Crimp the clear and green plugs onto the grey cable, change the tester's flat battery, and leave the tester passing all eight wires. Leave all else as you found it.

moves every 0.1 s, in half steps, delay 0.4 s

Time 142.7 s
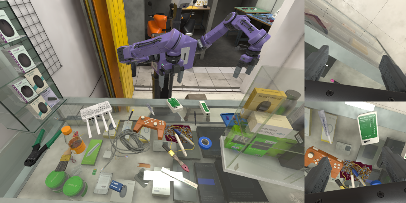C542 R523604400500600500592500538094e461583445 L639615438500600500592500539094e639558522

hold
R500494500 L500494500
R500482500e500482500 L500482500e500482500
R500462500e500464500 L500462500e500464500
R501446502e500448500 L501446502e500448500
R499436502e502440501 L501436502e498446501
R501440502e502444501 L501440502e498446501
R500444500e501446502 L500444500e498448501
R500454500e500452500 L500452500e500450500
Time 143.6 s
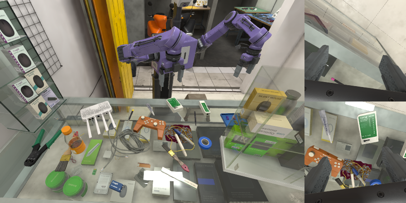C542 R523601399500600500592500538094e461580445 L639612438500600500592500539094e639555522

R499462498e496458499 L499462498e502454499
Re495474497 Le504468499
hold
hold
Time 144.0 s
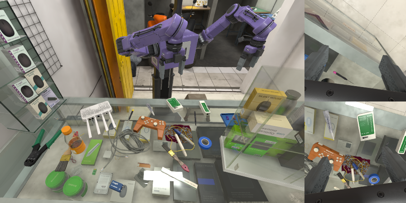C542 R523590400500600500592500539094e462570445 L639601439500600500592500539094e639545522

hold
hold
hold
L473478530499512502500
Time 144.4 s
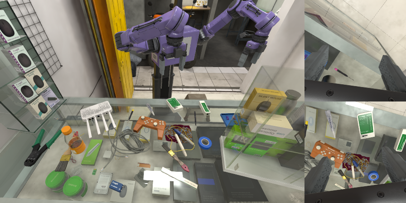C542 R523586400500600500592500538094e461565445 L638597438500600500592500539094e639539522

L447458557495524503500
L429442577486530502500
L426440581479526497500e524480605
L428440579467520492500e546504610
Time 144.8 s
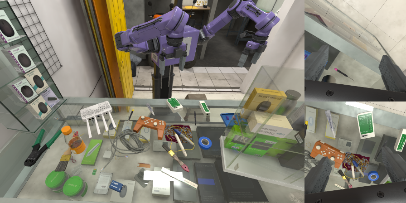C542 R523586400500600500592500538094e461565445 L638597438500600500592500538094e639539522

L432442572458514488500e561526606
L443448557453508487500e561540591
L455458543453504487500e552542571
L472472526467502492500e534532543
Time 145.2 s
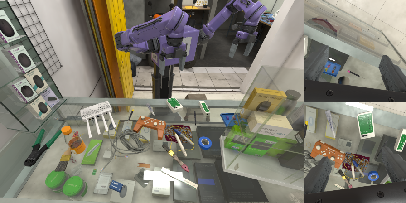C542 R523586400500600500592500538094e461565445 L626587451500600491597502523094e641534536

hold
hold
hold
hold
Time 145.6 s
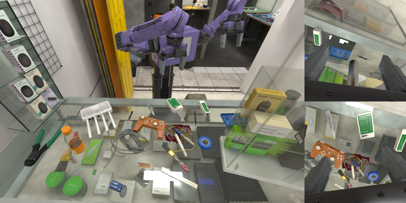C542 R523586400500600500592500538094e461565445 L617579461507593463598500518094e651540553

hold
R501498502498500501500
R501498498496498501500
R502496491490494503500
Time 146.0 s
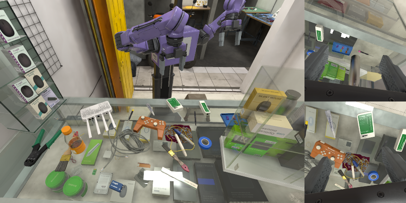C542 R523586399500600500592500538094e461565445 L616578462507591460599500517094e653542556

R505494486486492504500
R508492481481488505500e502488506
R508488477475486507500e500482508
R511484472469482508500e501480510
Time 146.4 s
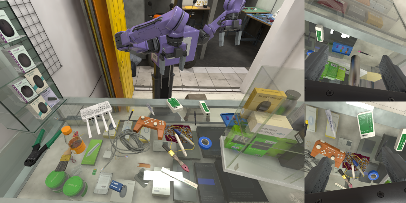C542 R523585399500600498592501539094e461565445 L616578462507591460599500517094e653542556

R517480469465480507500e501480510
R522474465461476508500e501478512
R530466463456472507500e502474514
R535460462453470508500e502472516
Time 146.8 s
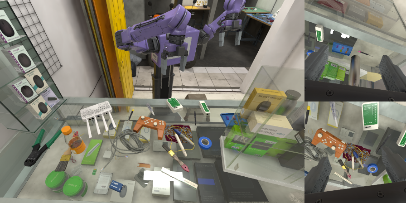C542 R525583395496598483588511546094e461562446 L616578462507591460599500517094e653542556

R544454464449466509500e501470518
R551446468445462510500e501468520
R561438474443458511500e500468523
R571436479442454509500e498468525
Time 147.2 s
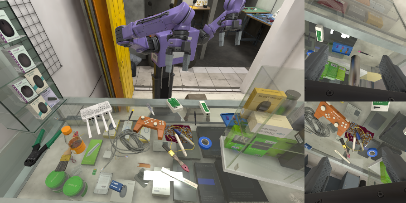C542 R529579389496592461580526554094e462559448 L616578462507591460599500517094e653542556

R579438485442450509500e496472526
R587444492444444508500e495478520
R594454496445440510500e493490512
R599466501447434510500e490502503
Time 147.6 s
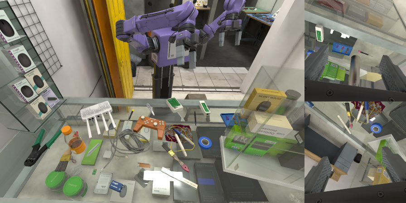C542 R538569384503574433564550558094e462553451 L616578462507591460599500517094e653542556

R603478508447430510500e488514495
R605488520449426509500e487522489
R605496538449424509500e488526485
R603504560449422509500e488528485
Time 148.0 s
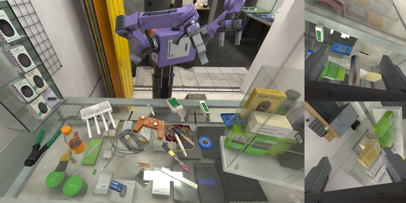C542 R554560382526548416540574555094e462549455 L616578462507591460599500517094e653542556

R599512584448418507500e486530485
R590518607448416507500e486532485
R577522627448414506500e486532485
R562516643443412505500
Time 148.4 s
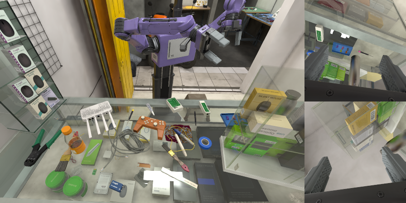C542 R575558388565523427509592537094e460552453 L616578462507591460599500517094e653542556

R548504657437412504500
R534490669429410504500
R519486675419410505500e509488504
R505494675413412508500e516482504
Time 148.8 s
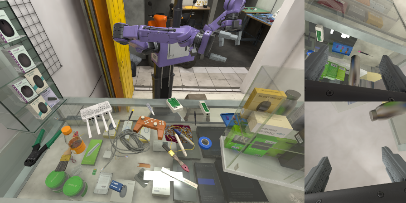C542 R589561406591509459494599510094e458556451 L616578462507591460599500517094e653542556

R485514663410414513500e516480506
R465536644410416518500e519472509
R449558619411418522500e520472511
R435574590412422527500e520472511
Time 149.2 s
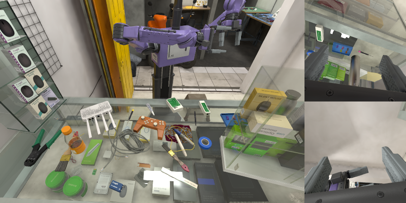C542 R595559439599507515501590456094e459556451 L616578462507591460599500517094e653542556

R425582561416426533500e520474511
R417582530418432536500e520474513
R412578503421436539500e518476514
R409568476424442541500e518476514
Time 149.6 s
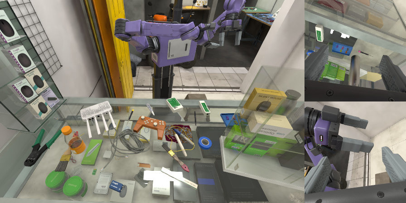C542 R587568462579537549524556420094e462551453 L616578462507591460599500517094e653542556

R410556456426448542500e518476514
R414540440430454541500e516476514
R418524431435458542500e516478514
R425510427438462541500e516480514
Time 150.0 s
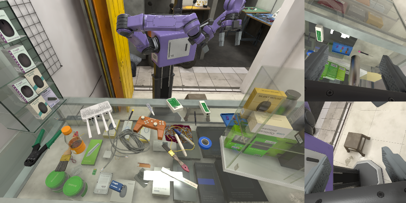C542 R573581466549572549546526415094e464548455 L616578462507591460599500517094e653542556

R431496425444468540500e516482512
R439486425448472538500e514484513
R446476429453476535500e511486511
R454472436457480532500e511486511
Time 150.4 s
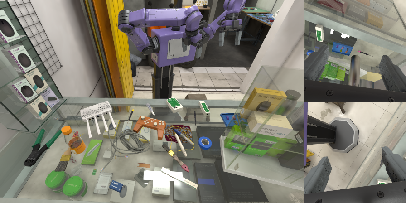C542 R556588454514597518567504426094e467543458 L616578462507591460599500517094e653542556

R460468444462484529500e509488510
R466468451467486523500e506490509 L500500500
R473470460474490519500e506492507
R480474470479492516500e503494505
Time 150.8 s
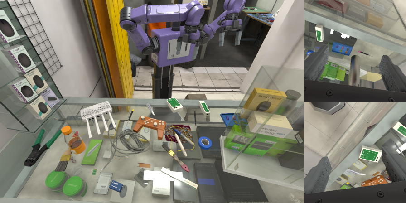C542 R546585441491599489578500437094e468541460 L616578462507591460599500517094e653542556

R486480479485494512500
R493488487489496507500
hold
hold
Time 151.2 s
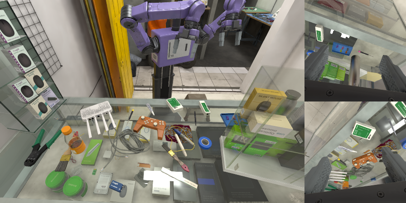C542 R541580434481594472582500442094e469539461 L616578462507591460599500517094e653542556

hold
R468506496512484491500 L469508475502504493500e491492457
R436512492522470482500 L438518452505508488500e480484414
R403518486529462476500 L409526431507512486500e461476392
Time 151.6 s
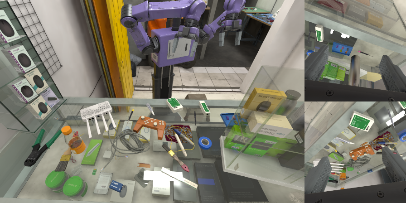C542 R540578432478591466583500444094e470539462 L616578462507591460599500517094e653542556

R387522478526466474500 L397526424505514488500e448474398
R383522479521474476500 L400526427504516493500e438478405
R386518484515480477500 L408526433505516495500e435484410
R392516489509486481500 L415526436503518497500e433494410
R391516485507490486500 L412526434504518499500
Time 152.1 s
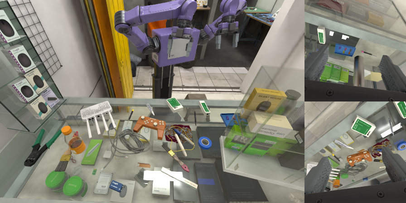C542 R532579431490596473590497457094e456548459 L608580455510592462599494513094e650539544

R385518481503494489500 L407526429504518501500
R380518478502496491500 L403526428505518503500
R378518478500500494500 L403526428505518505500
R385518481499502496500 L410524433505520505500
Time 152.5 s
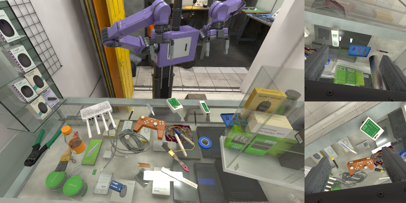C542 R508583427509598483594486470094e433571465 L589586441511593464599489502094e635536523

R412512486 L431518450505516505500
R439508489 L453512465503512505500
R459504492499502502500 L471508477503510505500
R465504493 L476506479503508505500
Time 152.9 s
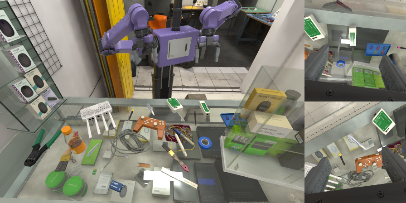C542 R489586424515598485594481472094e426583470 L573590430507594467599490492094e625538512

R467504494499502504500 L476506481503508503500e485522475
R463506493499502504500 L472506480501508504500
R450508492497504505500 L467510478503508505500
R429510488496506507500 L462510473504510507500
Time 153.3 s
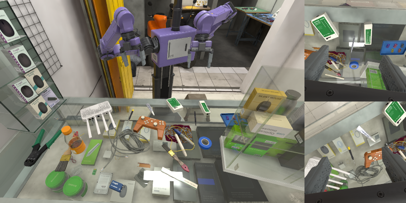C542 R476588422516597484594480471094e423591474 L563593422501595470598493483094e616542504

R407514483495508512500 L460510473506510507500
R389516480495508520500 L470508481
R383516479495510528500 L485504491
R395512484496508530500
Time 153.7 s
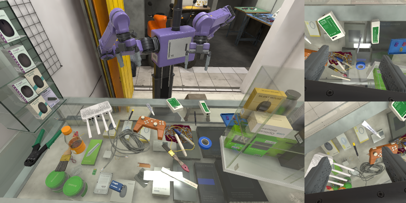C542 R469589420514597483594481470094e421592477 L558594419497596472597497478094e612546499

R418508488496508526500
R453504494
hold
R496502499499500502500
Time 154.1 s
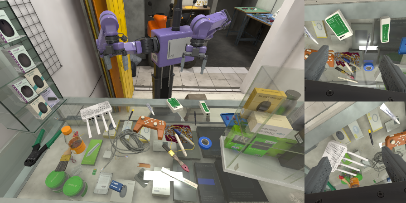C542 R450592417503598479594490466094e419592485 L552596415493597475596500474094e607550495

hold
hold
hold
hold
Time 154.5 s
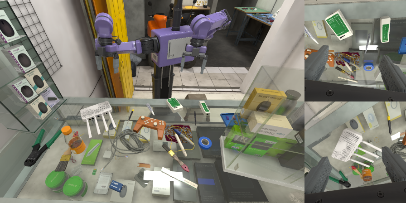C542 R440593415491597478593500463094e418592488 L552596415493597475596500474094e607550495

R506502500 L502500506500502500500
R532520510506494498500e500494506 L512508538500510500500
R563540521510490497500 L522516575501520502500
R587552531512486497500 L533522603501524502500e603474547
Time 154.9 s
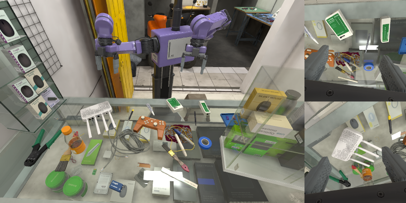C542 R440593415491597477593500463094e418592488 L552596415493597475596500474094e607550495

R595552533510486497500 L536522613499524502500e603480552
R593552531512488497500 L535524611497524503500e597488555
R586554529512488497500 L529524604496524501500e589494557
R573548524511490495500 L523522589496524501500
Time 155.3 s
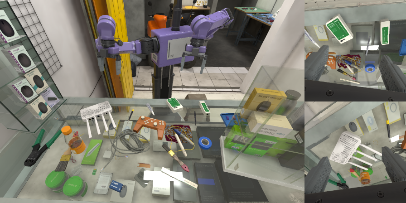C542 R446598417493598481594501467094e418592489 L554598422491597475594500467094e618546500

R559538520509490496500 L519516572496522501500
R537522513 L512510546
hold
R504502501 L502502506500502500500
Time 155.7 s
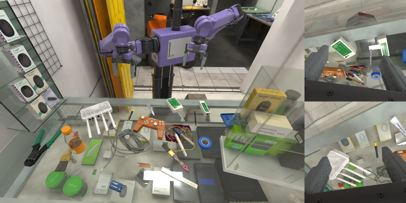C542 R463608423495599487597502474094e418592487 L560602442486596474588500453094e634545510

hold
hold
hold
B501500505
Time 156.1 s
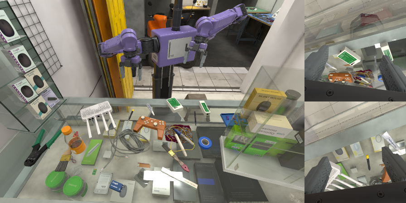C542 R469612425497599490597501478094e418592486 L562604450483595474584500446094e639545513

B503500513
B506500523
L503500497 B508500532
R505500497500498500500 B510500540
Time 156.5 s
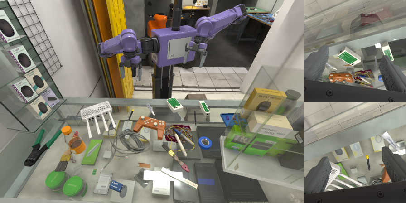C542 R469612425497599490597501478094e418592486 L562604449483595474584500446094e639545513

B512501549
B515501556
L502500501 B516501563
B518501568
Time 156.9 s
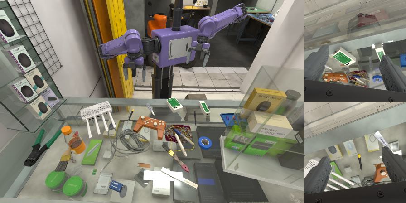C542 R476612419498599490599500483094e423592477 L568604449485595473587500451094e642545517

B519501574
R502500501 L502500501 B520501578
R504500501 B520502582
L503500503500498500500 B521502584
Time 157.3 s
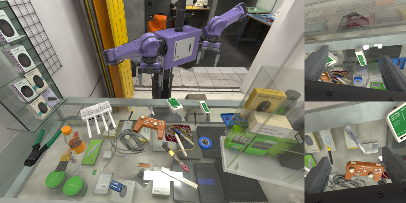C542 R500612406500599489600500500094e438592455 L586603450489595471594500465094e648545529

B522502584
B522502584
B522502584
B521502582
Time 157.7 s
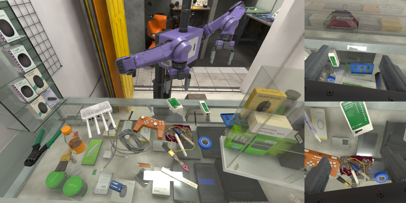C542 R537612393502599490597500522094e465592427 L611604456496595469599500487094e653546547

B520502578
B519502574
B518501569
L498498501 B516501563
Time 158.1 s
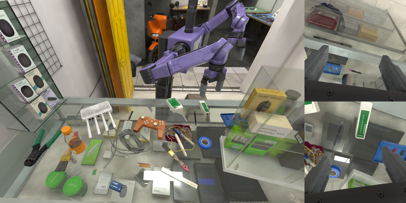C542 R579612390504599491589500546094e501592404 L635604469504595469599500513094e653545567

B514501557
R496498499 L498498499 B512501550
B511501541
B508501533
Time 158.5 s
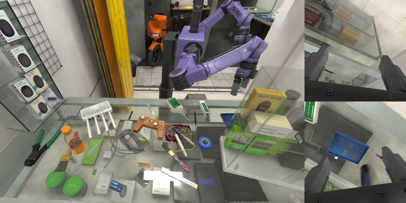C542 R617612396506599492577501564094e537592393 L654604485511595471594500534094e650545585

R498500499 L498500499500502500500 B506501524
B504501515
R495500497 B501501506
B495501503
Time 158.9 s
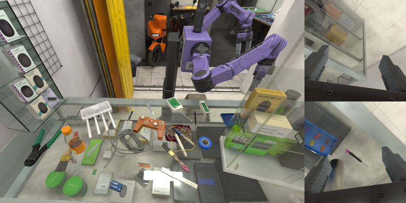C542 R642611405508599493565501576094e566592389 L665603499515595473587500549094e644545597

B487501504
R494498502 B478500509
B469500514
B461500518
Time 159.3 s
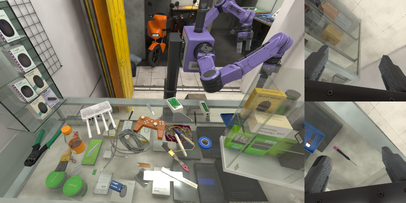C542 R648612407508599493563501578094e570593389 L667604502516595473586500551094e644545599

L494498502 B454500519
B448499522
B442499524
R498500501 L498498501 B437498525
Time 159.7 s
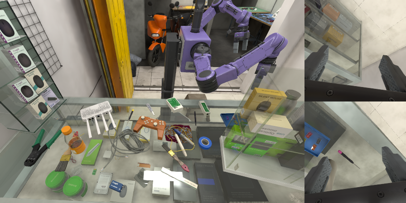C542 R641612408508599493562500579094e563593390 L659604503516595474585500552094e634545601

B432498525
B429498526
B427498525
B427497526
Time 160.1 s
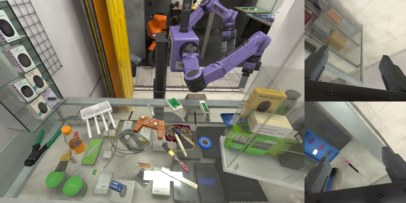C542 R625612413508599494558500582094e549593390 L639604509517595474582500557094e609545605

B427497525
B429498523
B431498521
B435498521
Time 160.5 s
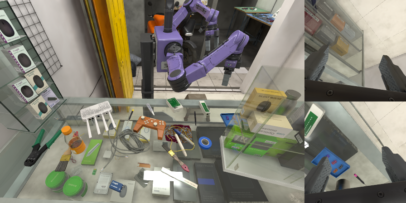C542 R603612419509599494552500585094e529593390 L610603515519595476578500562094e574545608

R502500499 B439498519
R502500499 B445498516
L504502499 B451499514
B458499512
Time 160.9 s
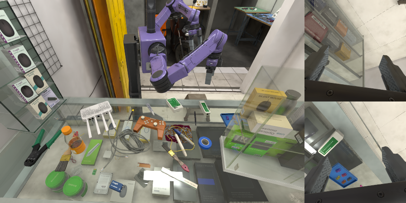C542 R578612423509599495545500589094e504593388 L577603519521595477573500568094e530545610

L504502499 B465499510
B474499508
B483499504
B492499501
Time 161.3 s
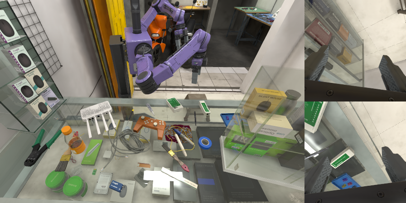C542 R560611424510599495540500591094e489593386 L554603520522595478570500572094e505545608

B498499498
B502499490
B503499480
B504499470
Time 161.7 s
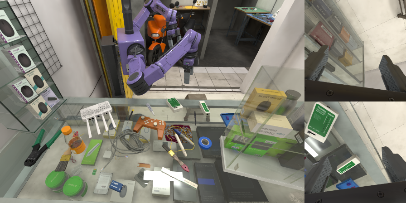C542 R552611424510599496538500592094e483593385 L544603520523595479568500573094e495545607

R497500497500502500500 L497498497 B505499462
R497500497 B507499453
B508499445
B509499438
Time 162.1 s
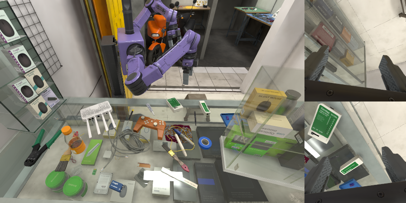C542 R551612421509599495541501591094e480593384 L546604518522595478570500571094e499545606

R499500498 B509499432
L498500499 B510499426
B511498422
B511498419
